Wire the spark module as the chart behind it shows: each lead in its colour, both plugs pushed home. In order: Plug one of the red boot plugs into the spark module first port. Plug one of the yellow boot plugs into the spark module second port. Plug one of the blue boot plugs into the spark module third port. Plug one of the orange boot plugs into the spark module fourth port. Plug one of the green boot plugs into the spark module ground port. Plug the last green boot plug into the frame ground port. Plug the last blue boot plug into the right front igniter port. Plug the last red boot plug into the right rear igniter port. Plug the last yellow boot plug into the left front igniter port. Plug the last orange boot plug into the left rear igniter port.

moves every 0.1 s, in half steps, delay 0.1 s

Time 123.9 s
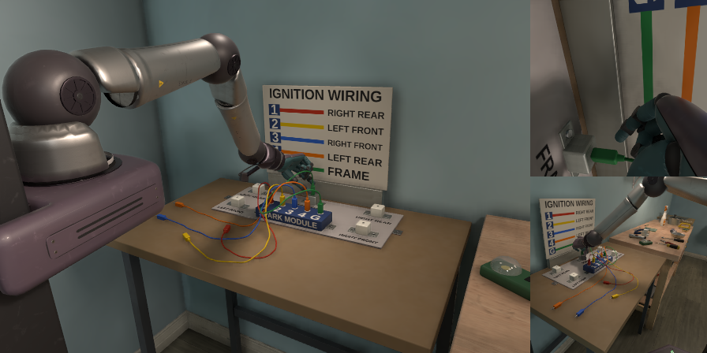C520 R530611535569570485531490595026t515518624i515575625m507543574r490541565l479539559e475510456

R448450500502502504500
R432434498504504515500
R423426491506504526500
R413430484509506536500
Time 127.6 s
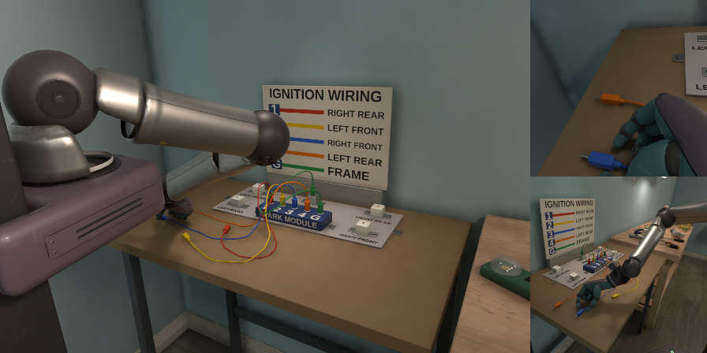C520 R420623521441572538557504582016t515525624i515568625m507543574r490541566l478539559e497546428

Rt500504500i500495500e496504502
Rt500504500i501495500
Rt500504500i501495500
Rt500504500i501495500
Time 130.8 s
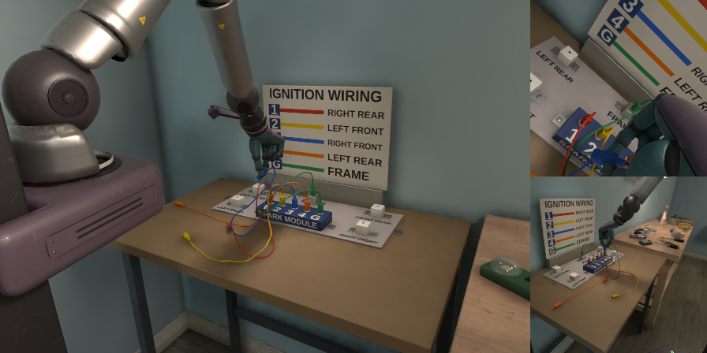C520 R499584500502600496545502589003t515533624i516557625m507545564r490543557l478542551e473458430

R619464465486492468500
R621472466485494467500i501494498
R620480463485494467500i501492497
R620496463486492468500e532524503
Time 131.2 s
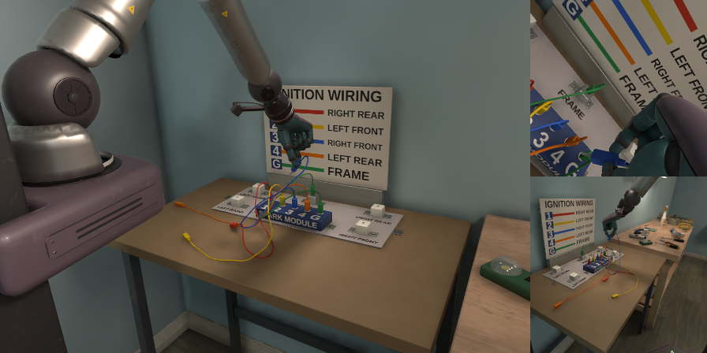C520 R521577494522597488541502591003t516533624i516557626m507544564r490543557l479542552e467456432

R617514464487492466500t500505499i501494498e559536491
R606548466487492466500t500507498i501493497e581558490
R589576473489494467500t500509498i501491497m500501499r500500499l500500499
R571600477489492467500t501511497i502490497
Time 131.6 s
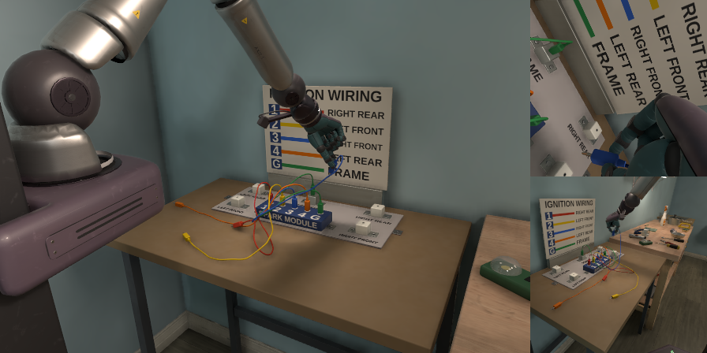C520 R542579488542589482537502593003t516533624i516557625m507544564r490543557l479542552e475462432

R557606482489492467500t501512496i502489496
R543600484491492469500t501513496i503487495
R531584488492494470500t501514496i502486495
R520560490493494475500r499501499e523570516
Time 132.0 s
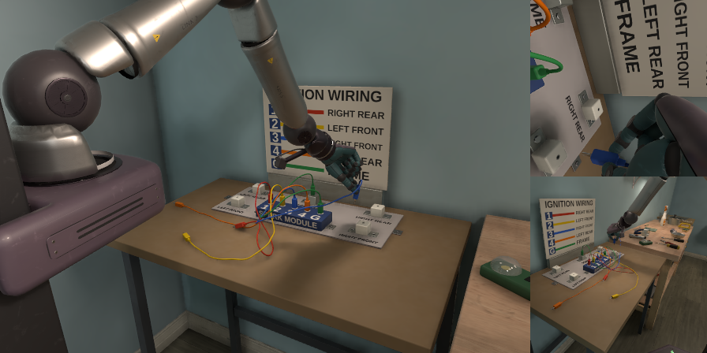C520 R555597485559578478533502594002t516534624i517557625m507545563r490543557l478542551e488478435

R512538494496496482500t501511497i501488496m500500499
R505520496t500506498i501492497
Rt500505499i501494498m499500500
Rm500499501r500499501l500500501
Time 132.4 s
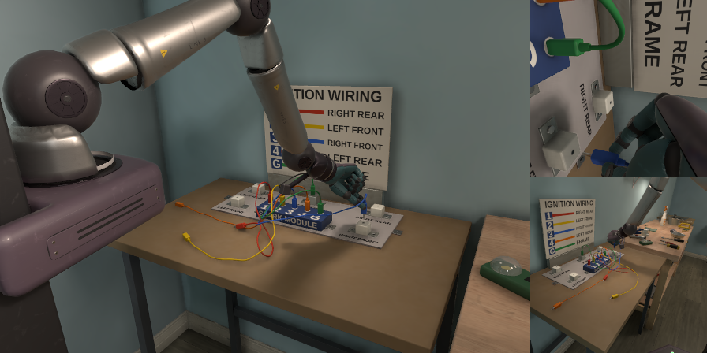C520 R558605484568569477531501595003t516534624i516557626m507545563r490543556l478542551e491488437

Rm500499502
Rl501499501
R500498497
hold
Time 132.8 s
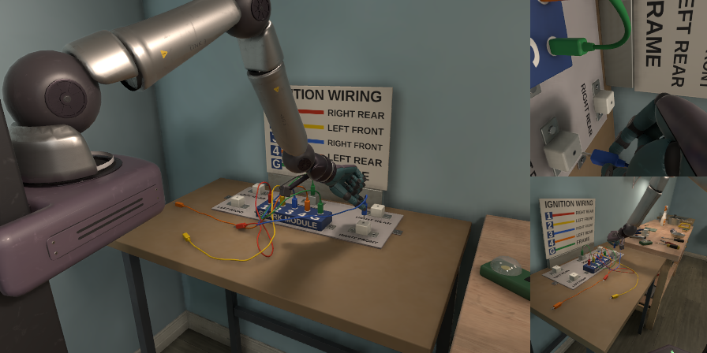C520 R558606484568569477531501595003t515533624i516557625m507544564r490542557l479541552e491489437

hold
R498502496
R496504495
R496508495
R498508496
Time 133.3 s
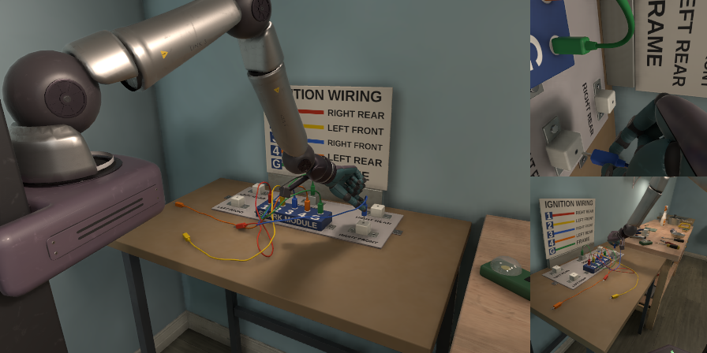C520 R558606483568569477531501595003t515533624i516557625m507544564r490542557l479541552e491489437

R500508497
R500506500
R498508499
R498508499
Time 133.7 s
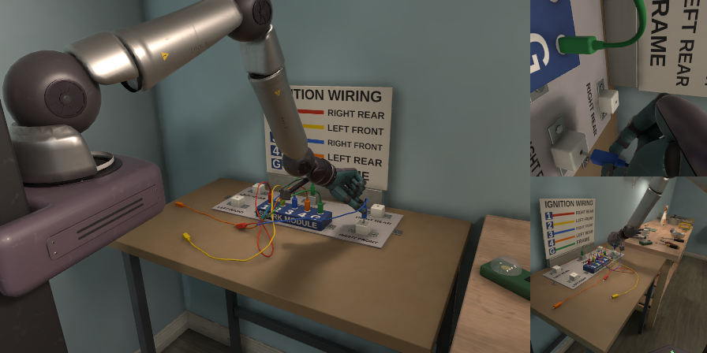C520 R558608483568569477531501595003t515533624i516557625m507544564r490542557l479541552e492490437

R497510498
R498508499
Rt501507498
R498498499t502509497i502492497
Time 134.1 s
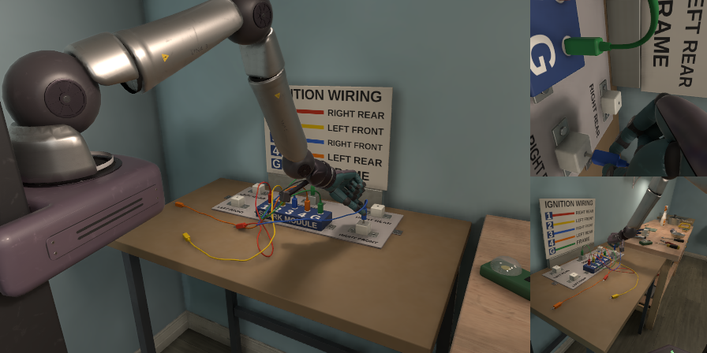C520 R558609483569569477531501595003t514533624i516557625m507544564r490542557l479541552e492492438

R500498497t502510497i501491497m500501499l500501499
Rr500501499
hold
Rm500500499
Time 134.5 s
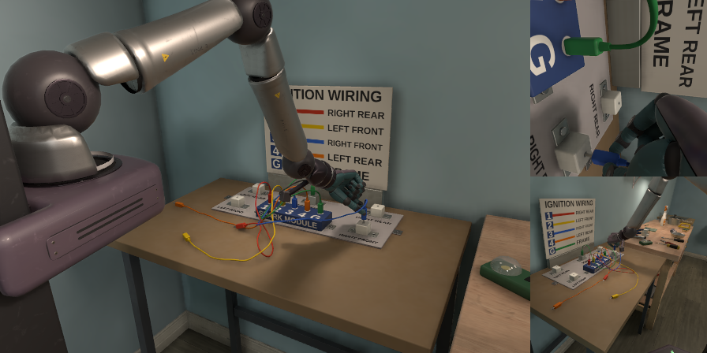C520 R558609483568569477531501595003t515534624i516557625m507545564r490543557l478542551e492492438

hold
Rt502508498r500500499
R498498496501500498500t501505499i501494498
R496498495507500497500m500500501r500500501l500500501
R496500495t501507498i501493498r500500501
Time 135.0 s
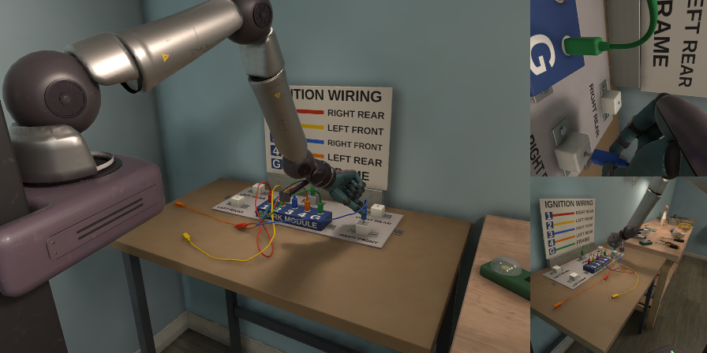C520 R558609483569569478531500595003t515533624i516557625m507545563r490543556l478542551e492491438

R498504496506500499500t501506498i501494498
R500508497t502507498
R500512497t502508498i502492497
R498516496t502510498i502490497m500500499r500500499l501500499
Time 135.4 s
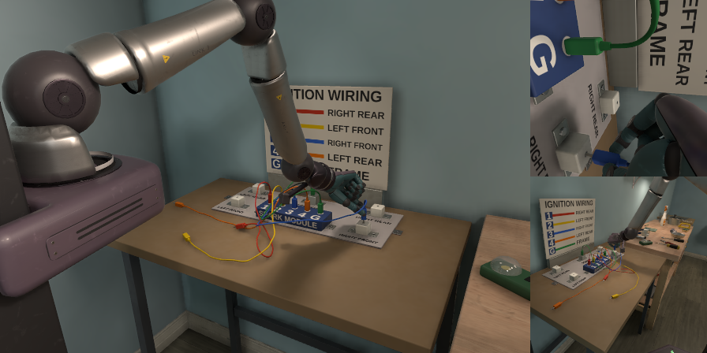C520 R558609483569569480531497595003t515533624i516557625m507545564r490543557l478542552e493492436

R497518493t503511497i502489496
R497522493t504512496i502487495
R499522492t503513496i502485495
Ri502486495
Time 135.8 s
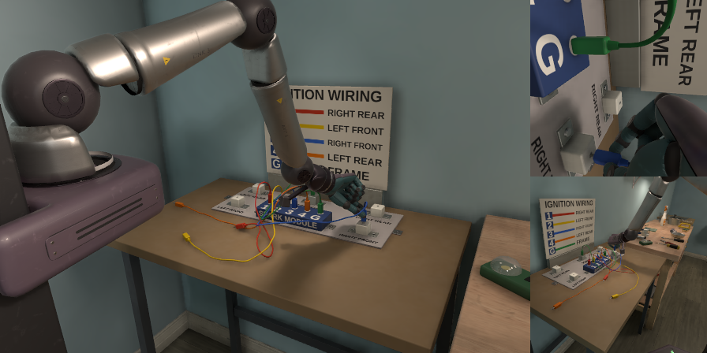C520 R558611483570569480531496595002t514534624i516557625m507545563r490543556l478542551e493494436

Rt504513496
R499518492t505512496
hold
hold
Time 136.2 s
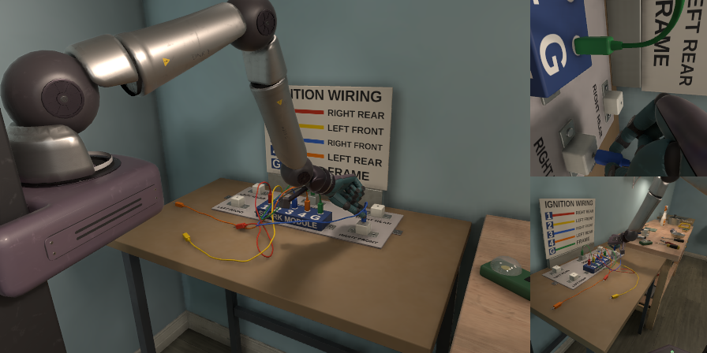C520 R558612483570569480531496595001t513535623i516557625m507545563r490543556l478542551e494495437

Rt504512496
R497520490t504518494i504479491
R495522489t505520493i505477490
R494526488t505521492
R495528486
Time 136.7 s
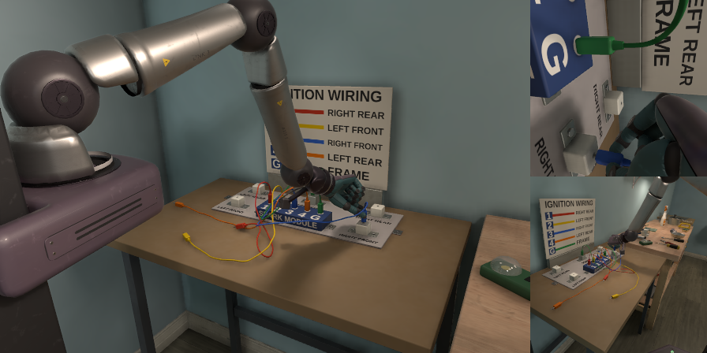C520 R558612483570568481531496595001t512535623i516557625m507545563r490543556l478542551e494495437

R495528486
hold
Ri505476489
hold
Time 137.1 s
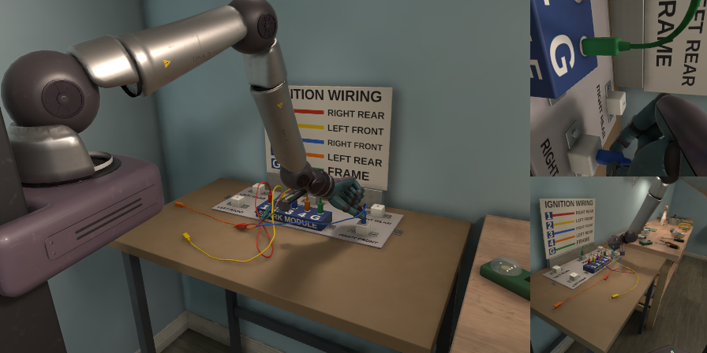C520 R557613483570568481531495595000t512536623i516558625m507545563r490543556l478542551e494496437

hold
R497512490
R499506492
R499498494
R498494496
R498494496
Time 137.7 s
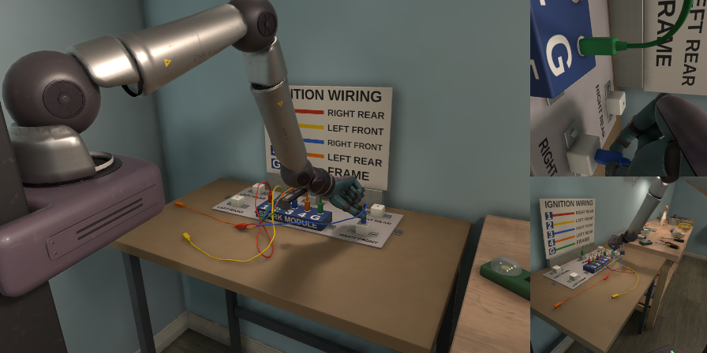C520 R558612483570569480531496595001t513536623i516558625m507545563r490543556l478542551e494495437

hold
hold
R498498499500500500500
hold
hold
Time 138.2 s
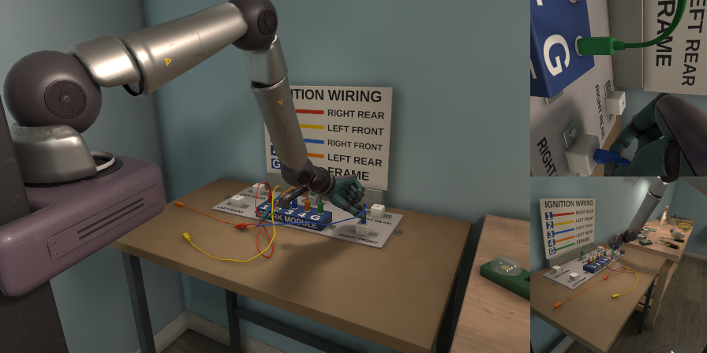C520 R558612483569569480531497595001t514535623i516558625m507545563r490543556l478542551e494494437

hold
Rt502521492
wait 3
Rt502520492i504478490
Rt501510497i502489496
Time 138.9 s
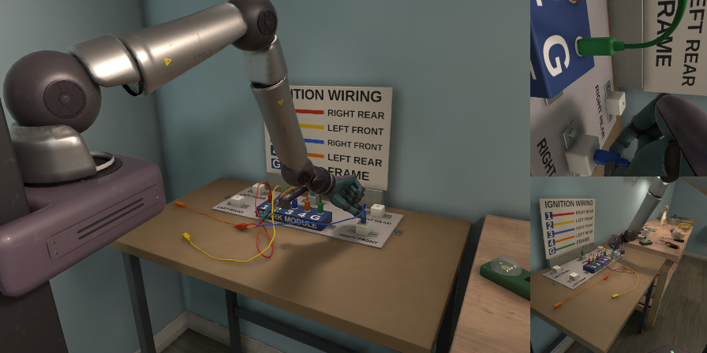C520 R558612483569569480531497595001t514535623i516557625m507545563r490543556l478542551e493494437

Rt500499500i500501500
Rt500498500i499502500
Rt500496500i499504500
Rt501488500i499512499m500499503r500499502l500499502
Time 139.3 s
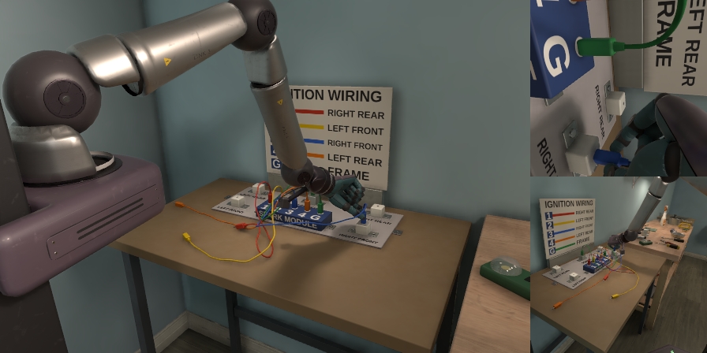C520 R557612483569569480531497595004t513533624i516560626m507545563r490543556l478542551e493494437

Rt501485500i499518499m500498504r500497504l500499503
Rt501488501i499513500m499499508r500498506l501497504
Rm499499507r500499503l501498505
Ri500500501m499500506r500500502l500500503
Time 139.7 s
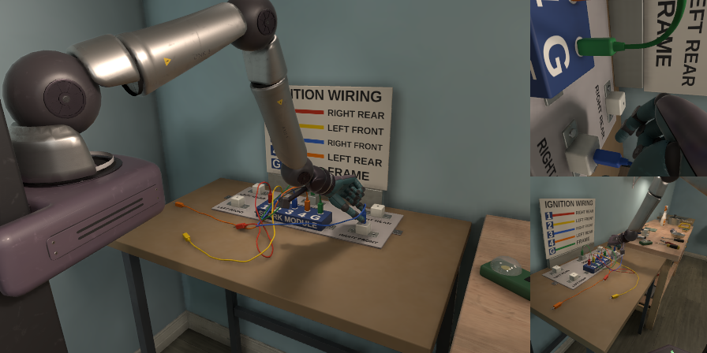C520 R557612483569569480531497595025t514519624i515576625m506543569r490540561l479540555e493494437

Rr500500502l500500503
Rm500500502
Rr500500502l500500502
R496494499r500500502l500500502
R488488499r500500502
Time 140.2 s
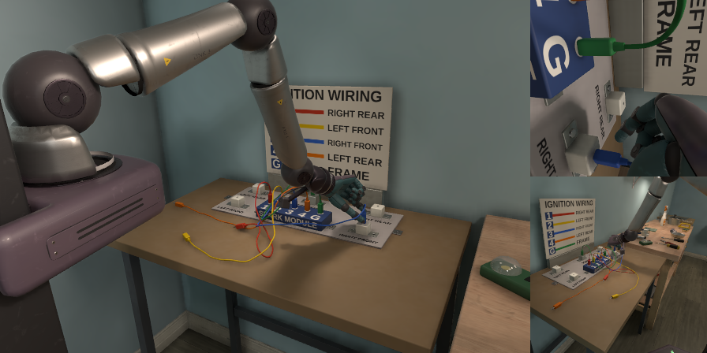C520 R557612483569569480531497595026t514518625i515576626m506543574r490540564l478539559e493494437

R474474501500502500500r500500502
R458462507502502501500
R442452512504504508500
R428446515510508517500
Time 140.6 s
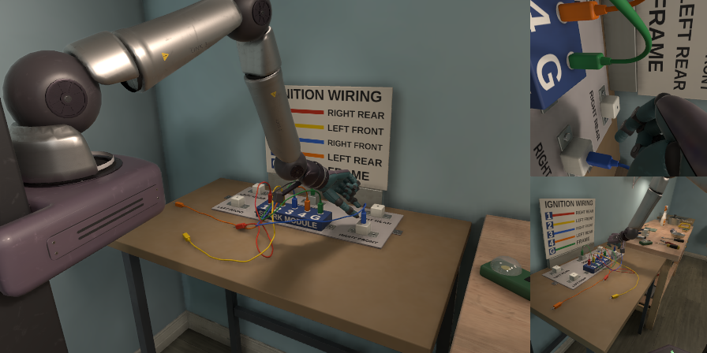C520 R553608484569570480531496595026t514518625i515576626m506543574r490540566l478539560e491490438

R418448515515510528500
R412452513518512533500e485432469
R410460512520512537500
R409466510521512540500
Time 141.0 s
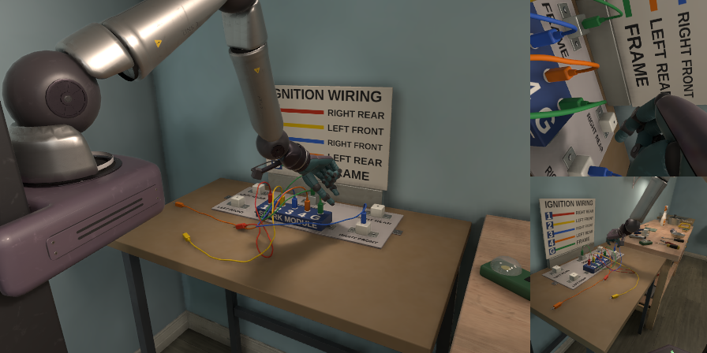C520 R537599487555582483538494592026t515518625i515576626m506543574r490540566l478539560e487478435

R407472512521510540500
R406474511521508540500
R406480511520508541500
R407484509520508541500
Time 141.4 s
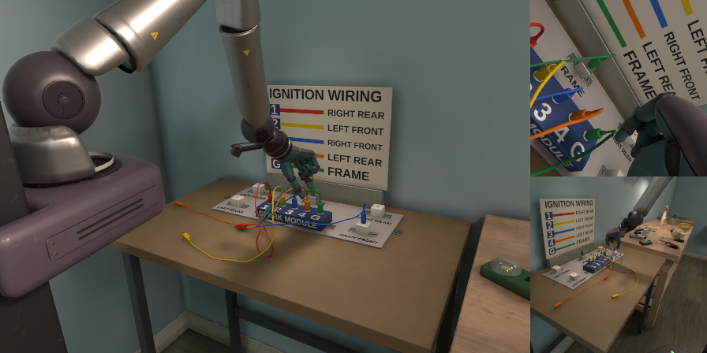C520 R520595489533594492545492589026t515518625i515576626m506543574r490540566l478539560e486470429

R406496511520508541500e524496463
R407506512518508540500e536514464
R411526510517508542500
R417542509517508542500
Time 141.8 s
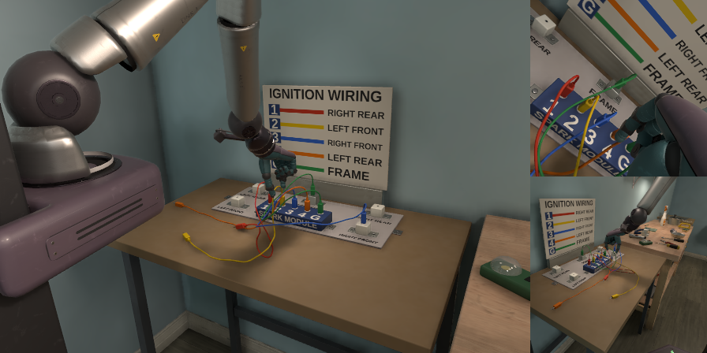C520 R502595492508600502551494586026t515518625i515576626m506543574r490540566l478539560e489468422

R427558509517508542500
R437566509514510542500
R450566508514510542500
R460562508514510539500
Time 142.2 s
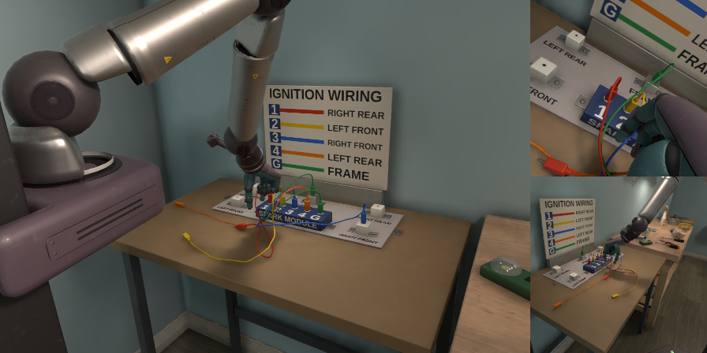C520 R489605494483598511557501582026t515518625i515576626m506543574r490540566l478539560e501481417

R472548505511510533500
R483534503508508523500
R492518501505504514500
R496508499
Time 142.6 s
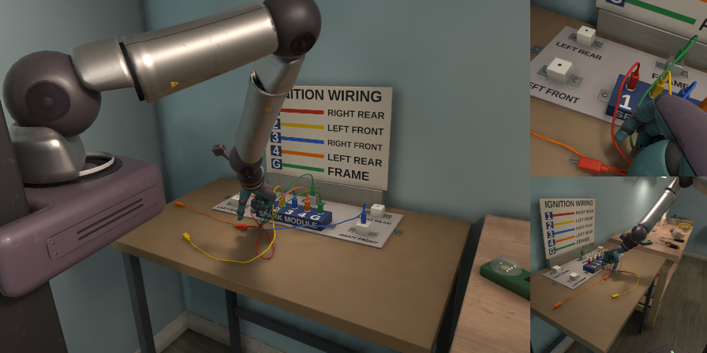C520 R483613495465592518560507579026t515518625i515576626m506543574r490540566l478539560e509497410

R497502498500500503500
hold
hold
hold
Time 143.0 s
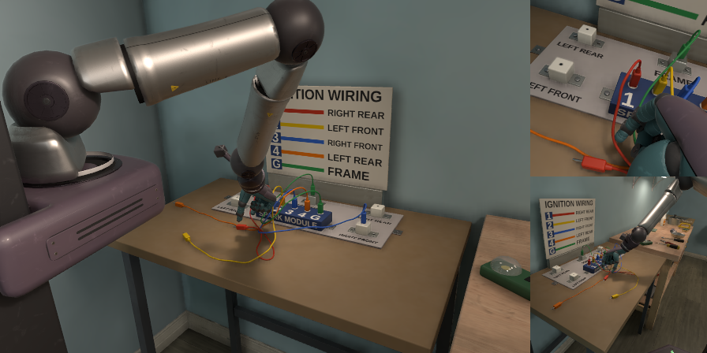C520 R483614495464591519560508579026t515518625i515576626m506543574r490540566l478539560e510499409

Rt500502500i500497500
R499492494t501504499i501495499
R497488490504498501500t501511498i501487498m500501499r500500498l501500498
R494484488506496502500t500504499i500495499m500501500r499500500l501500500
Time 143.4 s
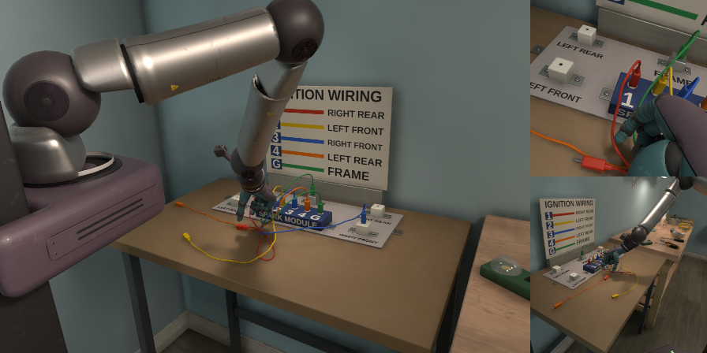C520 R483614495464591519560508579022t515521624i515572625m506543574r490540566l478539560e510499409

R489486487509492504500t501510499i501489498m500500498r500500498l500500498
R484492496511490505500t500500501i500499500m500500501r500500501l500500501
R480502503513490507500t501507499i501492498m500500499r500500499l500500499
R481516509514490508500t499495501i499507501m500500502r500500501l500500501
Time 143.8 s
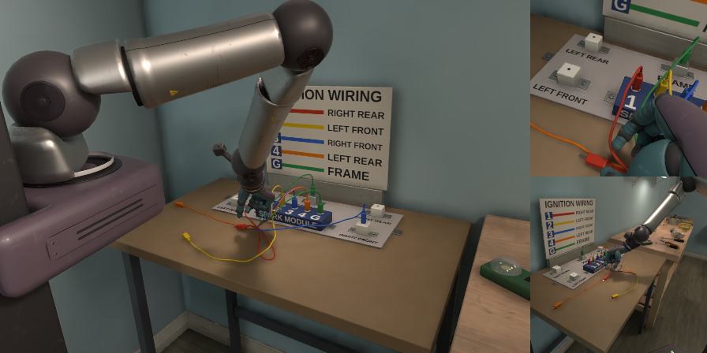C520 R480612494460589522556504583011t516528624i516564624m506543573r490540565l479539559e513504401

R490528510514490508500i498508502r500500501
R497532508513492507500i498510502
R499528504509494504500i499505501
R499516502
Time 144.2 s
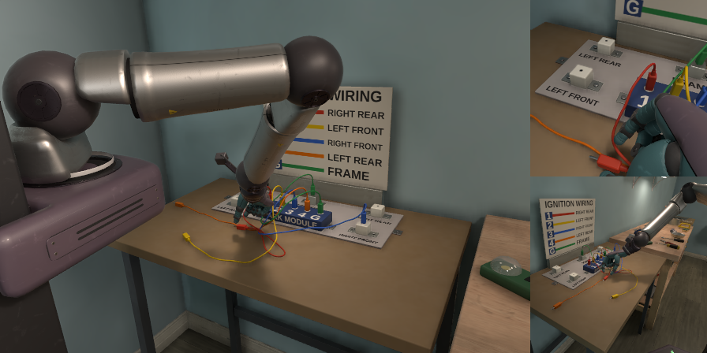C520 R479616496455586526552501586019t515524624i515573626m506543574r490540566l478539559e515514396

hold
Ri500499499
R498500499i500498499
Ri500497499
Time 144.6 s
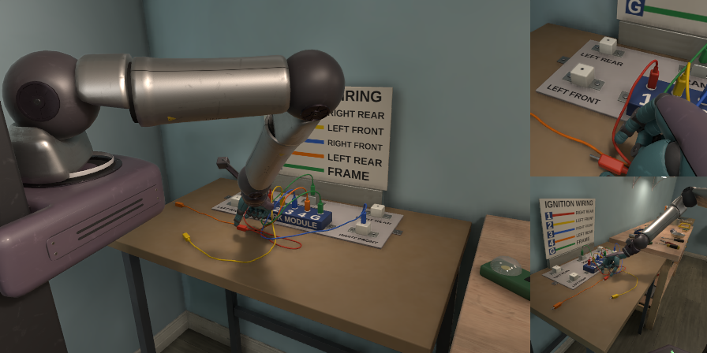C520 R479618496455585527551500586020t515524624i515573626m506543574r490540566l478539560e515519394

Ri500497500
Ri500497500
R496498499
Ri500498500
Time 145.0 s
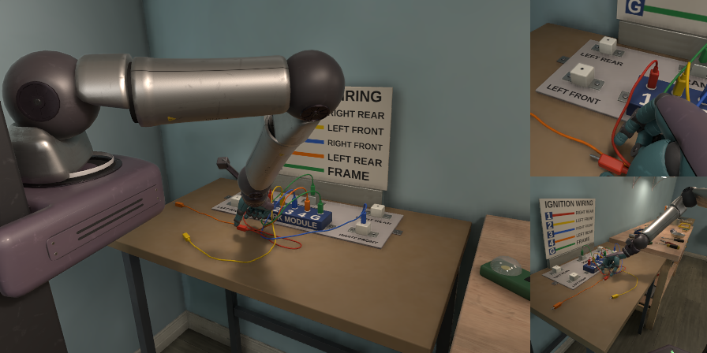C520 R479618496455585527551500586019t515524624i515571625m506543574r490540566l478539560e515519394

Ri500498500
Ri500498500
hold
Ri500498500
hold
R498496496
R497490490
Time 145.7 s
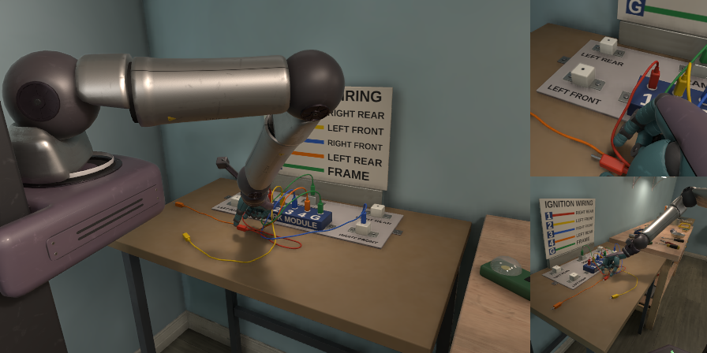C520 R479618496455585527551500586018t515524624i515569626m506543574r490540566l478539560e515519394

R493484485
R487482481500502503500
R477486484501504506500i500499499
R469494492501504508500
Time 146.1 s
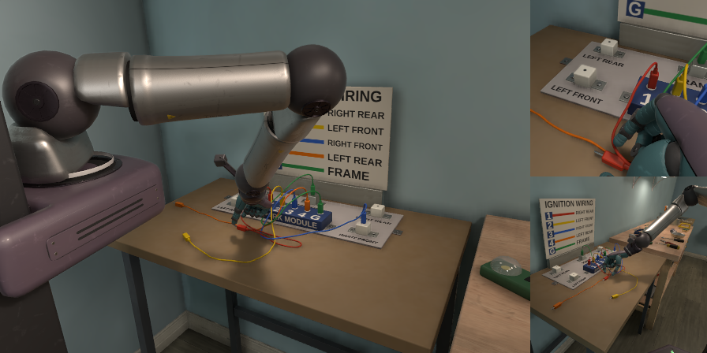C520 R478615494454584527551500586018t515524624i515569626m506543574r490540566l478539560e515517393

R465508504503506510500
R468520517503506510500e497554500
R478528524505508511500i500499500
R493526527505508511500
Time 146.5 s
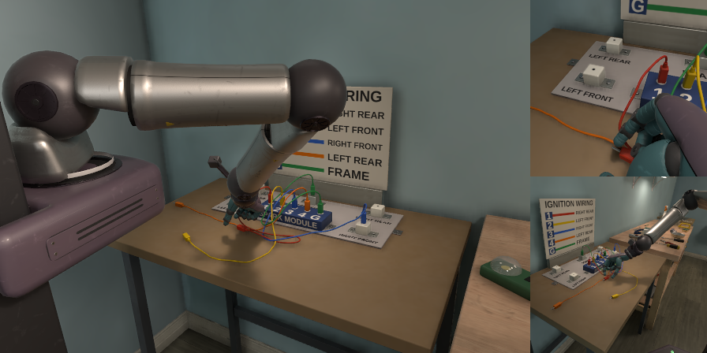C520 R472618496450581531555502584018t515524624i515569625m506543574r490540566l478539560e515525391

R509522521505506511500i500501500
R523514516503506510500
R531510505501506508500i500501500
R532504493
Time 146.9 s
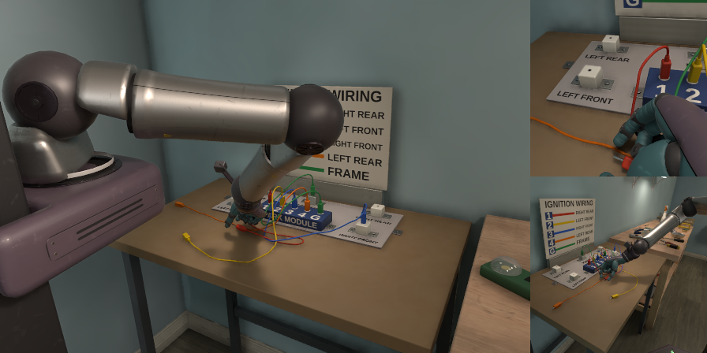C520 R475621500446577534558504581018t515524624i515570625m506543574r490540566l478539560e514531391

R531502485
R527500483
R521500485
hold
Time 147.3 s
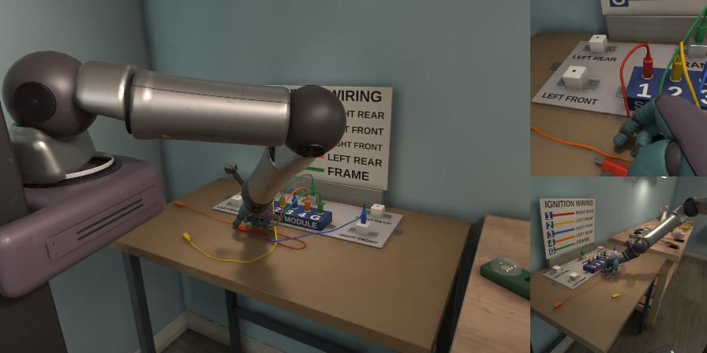C520 R480621497446576535559505581018t515524624i515570625m506543574r490540566l478539560e515530387

hold
hold
hold
hold
